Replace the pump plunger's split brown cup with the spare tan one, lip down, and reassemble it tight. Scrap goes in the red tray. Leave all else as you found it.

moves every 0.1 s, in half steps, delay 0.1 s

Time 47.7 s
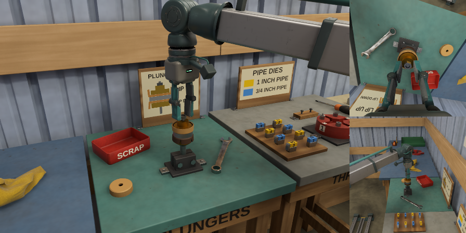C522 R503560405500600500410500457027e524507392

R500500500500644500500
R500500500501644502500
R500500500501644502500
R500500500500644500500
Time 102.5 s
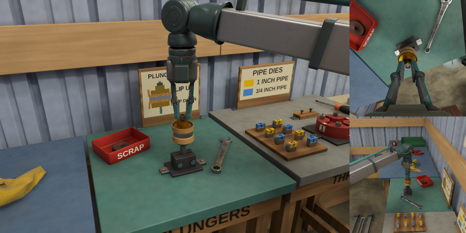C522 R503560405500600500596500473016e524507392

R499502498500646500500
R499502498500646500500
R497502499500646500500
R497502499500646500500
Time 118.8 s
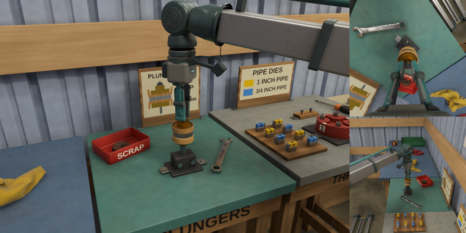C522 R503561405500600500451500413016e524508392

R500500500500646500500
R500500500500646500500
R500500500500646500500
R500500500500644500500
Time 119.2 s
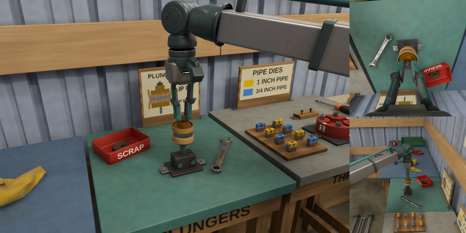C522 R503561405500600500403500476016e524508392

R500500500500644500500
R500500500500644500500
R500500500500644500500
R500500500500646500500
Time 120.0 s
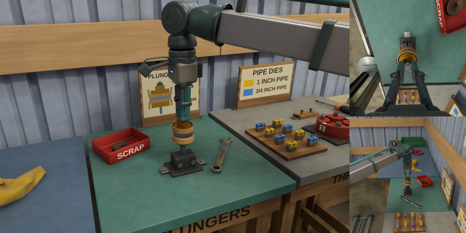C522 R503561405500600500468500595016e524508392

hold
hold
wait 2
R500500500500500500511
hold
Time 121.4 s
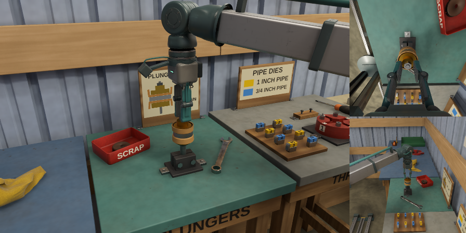C522 R503561405500600500448500585027e524508392

R500500500500360500500
R500500500500358500500
R500500500500356500500
R500500500500356500500
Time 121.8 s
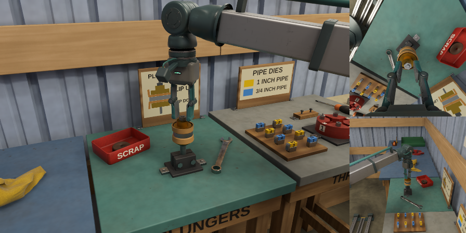C522 R503561405500600500403500524027e524508392

R500500500500354500500
R500500500500354500500
R500500500500356500500
R500500500500356500500
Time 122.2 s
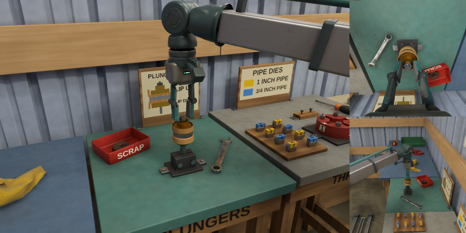C522 R503561405500600500416500446027e524508392

R500500500500356500500
R500500500500354500500
R500500500500354500500
R500500500500356500500
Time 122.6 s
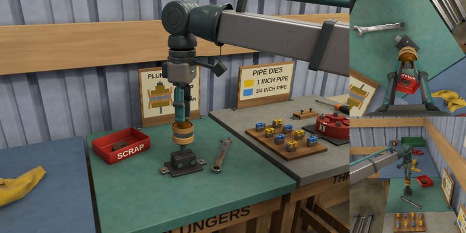C522 R503561405500600500471500404027e524508392

R500500500500356500500
R500500500500356500500
R500500500500356500500
R500500500500354500500
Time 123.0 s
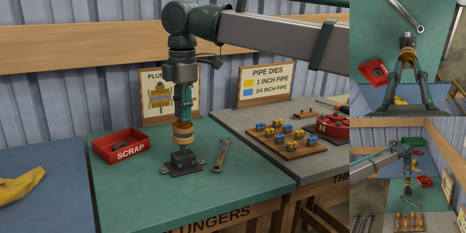C522 R503561405500600500549500413027e524508392

R500500500501354502500
R500500500501354502500
R500500500501356502500
R500500500500356500500
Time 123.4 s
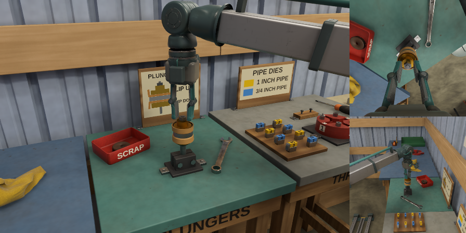C522 R503561405500600500599500485027e524508392

R500500500500356500500
R500500500500356500500
R500500500500380500500
R500500500500422500500
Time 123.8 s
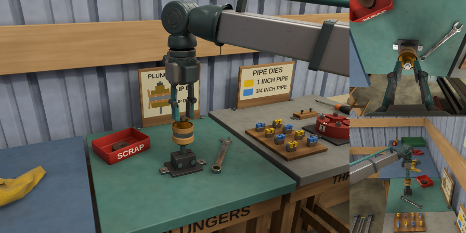C522 R503561405500600500581500558027e524508392

hold
hold
hold
hold
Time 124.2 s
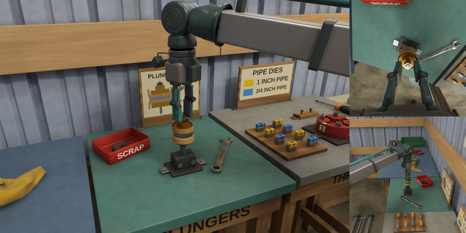C522 R503561405500600500571500571027e524508392

R500500500500500500473
hold
hold
hold
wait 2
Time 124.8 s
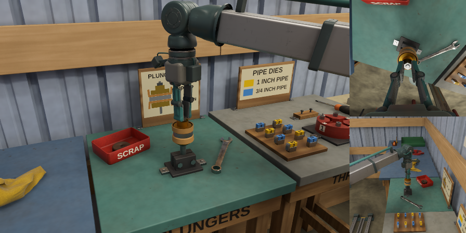C522 R503561405500600500570500571016e524508392

R500500500500508500500
R500500500500544500500
R500500500500588500500
R500500500500620500500
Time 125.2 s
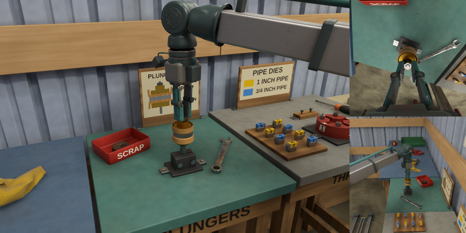C522 R503561405500600500579500562016e524508392

R500500500500636500500
R500500500500642500500
R500500500500644500500
R500500500500644500500
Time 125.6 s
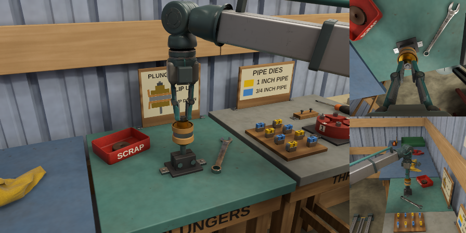C522 R503561405500600500600500502016e524508392

R500500500500644500500
R500500500500644500500
R500500500500646500500
R500500500500646500500
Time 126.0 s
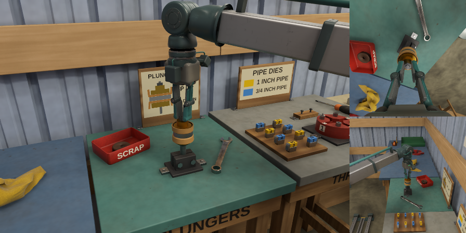C522 R503561405500600500571500430016e524508392

R500500500500646500500
R500500500500644500500
R500500500500644500500
R500500500500644500500
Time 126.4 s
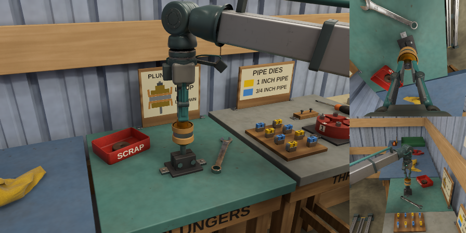C522 R503561405500600500488500401016e524508391

R500500500500644500500
R500500500500644500500
R500500500500646500500
R500500500500646500500
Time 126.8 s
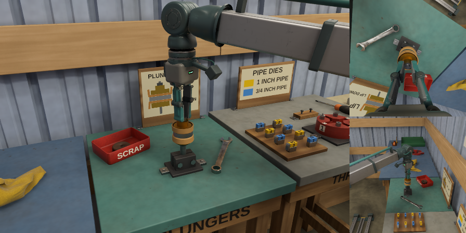C522 R503561405500600500427500432016e524508391

R500500500500646500500
R500500500500644500500
R500500500500644500500
R500500500500644500500
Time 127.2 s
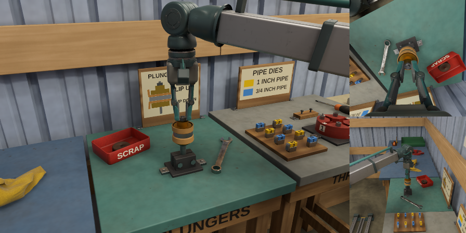C522 R503562405500600500401500515016e524508392

R500500500500644500500
R500500500501646502500
R500500500501638502500
R500500500501600502500
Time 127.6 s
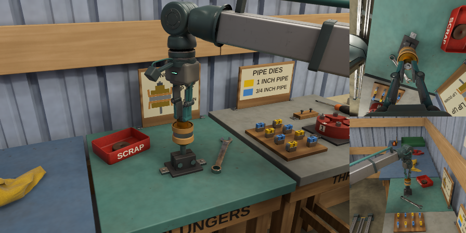C522 R503562405500600500435500576016e524508392

R500500500500556500500
R500500500500524500500
hold
hold
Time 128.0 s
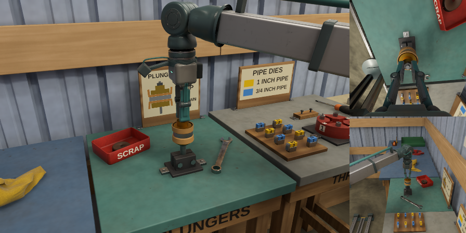C522 R503562405500600500473500596016e524508392

hold
hold
R500500500500500500511
hold
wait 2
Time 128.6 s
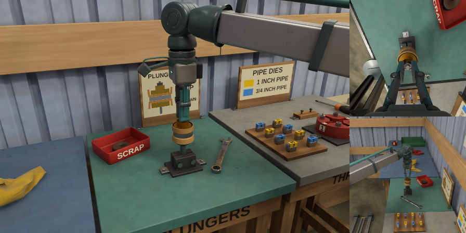C522 R503562405500600500474500597017e524508392

hold
hold
R500500500500476500500
R500500500500432500500
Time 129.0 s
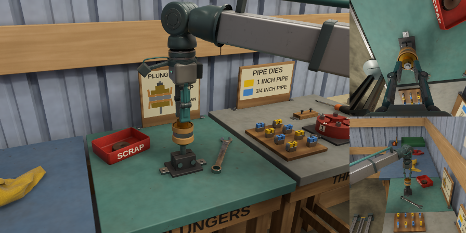C522 R503562405500600500474500597027e524508392

R500500500500392500500
R500500500500370500500
R500500500500360500500
R500500500500358500500
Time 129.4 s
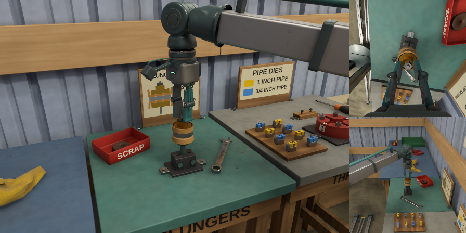C522 R503562405500600500433500574027e524508392

R500500500500356500500
R500500500500356500500
R500500500500354500500
R500500500500354500500
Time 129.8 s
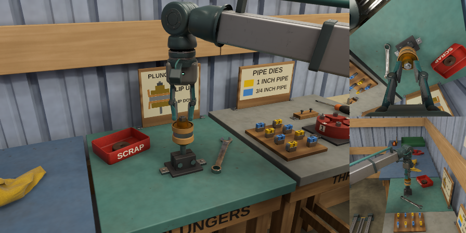C522 R503562405500600500400500504027e524508392

R500500500500356500500
R500500500500356500500
R500500500500356500500
R500500500500354500500
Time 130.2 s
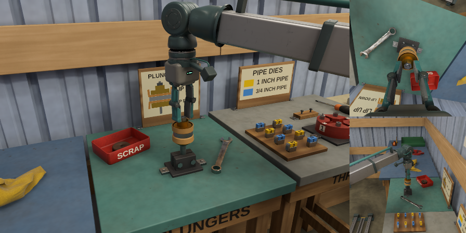C522 R503562405500600500435500424027e524508392

R500500500500354500500
R500500500500356500500
R500500500500356500500
R500500500500356500500
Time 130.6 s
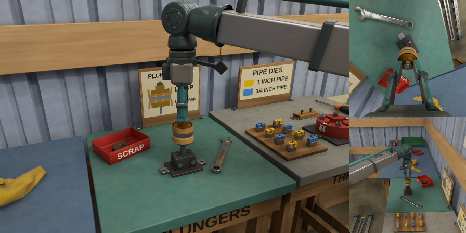C522 R503562405500600500501500400027e524508392

R500500500500356500500
R500500500500356500500
R500500500500354500500
R500500500500354500500
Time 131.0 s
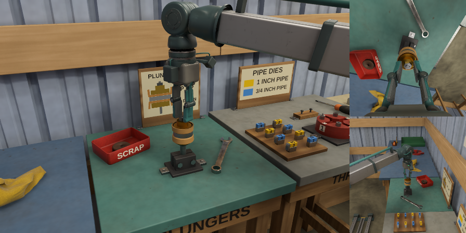C522 R503562405500600500572500431027e524508392

R500500500500354500500
R500500500500356500500
R500500500501356502500
R500500500501356502500
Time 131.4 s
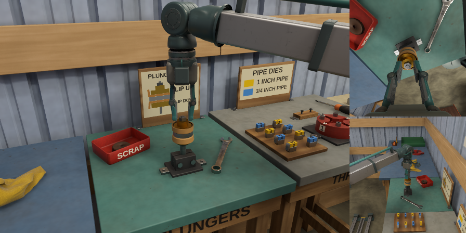C522 R503562405500600500600500505027e524508392

R500500500500380500500
R500500500500422500500
hold
R500500500500486500500
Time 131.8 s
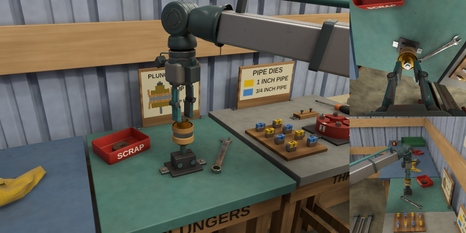C522 R503562405500600500573500569027e524508392

hold
hold
hold
R500500500500500500473
hold
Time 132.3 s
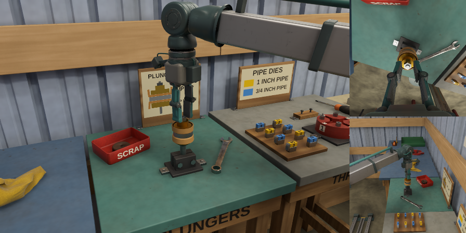C522 R503562405500600500570500571027e524508392

hold
hold
hold
hold
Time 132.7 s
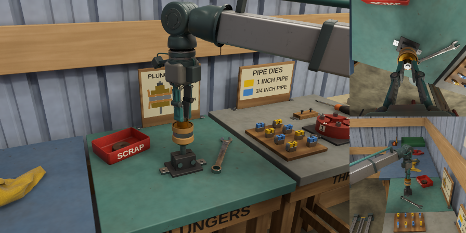C522 R503562405500600500570500571016e524508392

R500500500500508500500
R500500500500542500500
R500500500500584500500
R500500500500614500500
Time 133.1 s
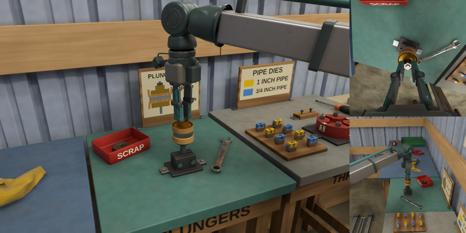C522 R503562405500600500574500567016e524508392

R500500500500628500500
R500500500500634500500
R500500500500636500500
R500500500500636500500
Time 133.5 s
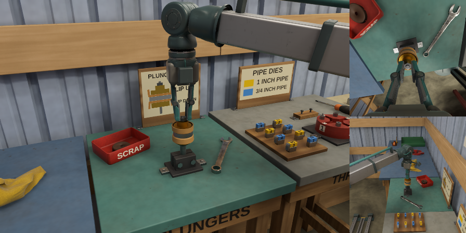C522 R503562405500600500600500497016e524508392

R500500500500636500500
R500500500500636500500
R500500500500638500500
R500500500500638500500
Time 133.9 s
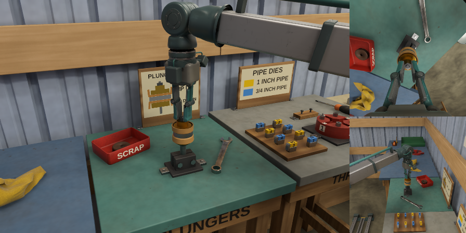C522 R503562405500600500571500429016e524508392

R500500500500638500500
R500500500500636500500
R500500500500636500500
R500500500500636500500
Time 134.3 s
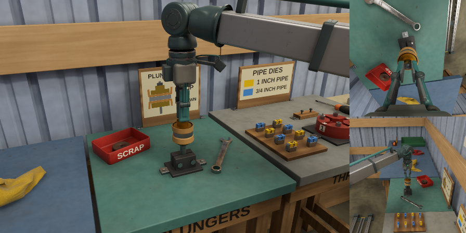C522 R503562405500600500511500401016e524509392

R500500500500636500500
R500500500500636500500
R500500500500636500500
R500500500500638500500
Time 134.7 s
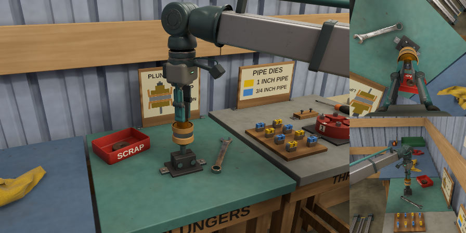C522 R503562405500600500433500426016e524509392

R500500500500630500500
R500500500500596500500
hold
hold
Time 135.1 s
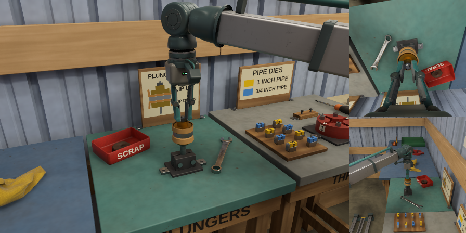C522 R503562405500600500402500482016e524509392

hold
hold
hold
R500500500500502500518
hold
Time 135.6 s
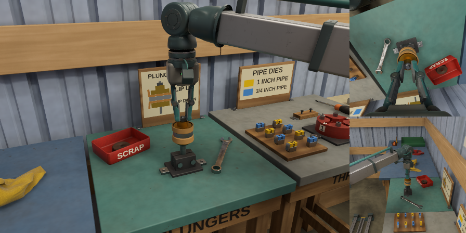C522 R503562405500600500401500487016e524509392

hold
hold
hold
hold
